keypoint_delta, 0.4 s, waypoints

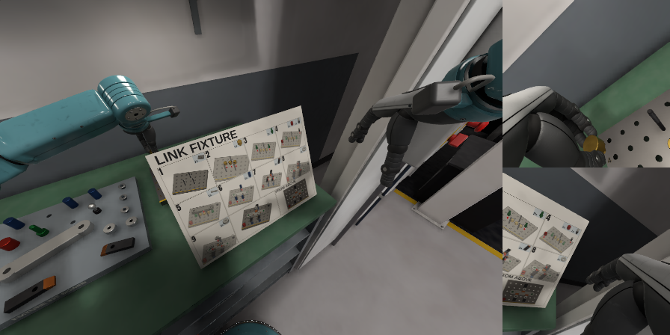R 217 197 237, 0 100 0, 3 0 100, 96, tips 15 -12 123, 21 106 124, 4 106 125. L -312 331 422, 0 100 0, 68 0 -73, 17, tips 16 -31 124, 21 -64 125, 4 -62 126. Base. Camera 475, 0 69 72, 100 0 0

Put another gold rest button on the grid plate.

R500500500 L534505515496500516507500483t500489497i499506498m500504498 B500500500
